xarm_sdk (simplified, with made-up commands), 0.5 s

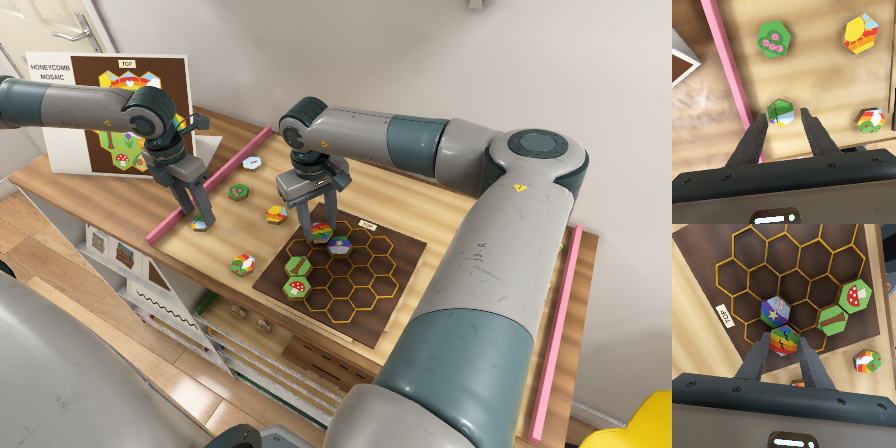R 546 70 52, 0 0 -100, -87 50 0, 45. L 462 336 50, 0 -1 -100, -6 -100 1, 56. Base. Camera 120 -238 674, 55 35 -76, 49 -87 -4
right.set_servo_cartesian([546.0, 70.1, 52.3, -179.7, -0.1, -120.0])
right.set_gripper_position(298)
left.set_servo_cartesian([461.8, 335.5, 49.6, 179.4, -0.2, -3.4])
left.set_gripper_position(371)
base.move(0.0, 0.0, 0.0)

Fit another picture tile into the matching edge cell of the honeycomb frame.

right.set_servo_cartesian([542.6, 72.8, 51.6, -180.1, 0.0, -120.2])
right.set_gripper_position(231)
left.set_servo_cartesian([463.2, 340.8, 48.7, 179.7, -0.4, -3.4])
base.move(0.1, 0.0, 0.0)
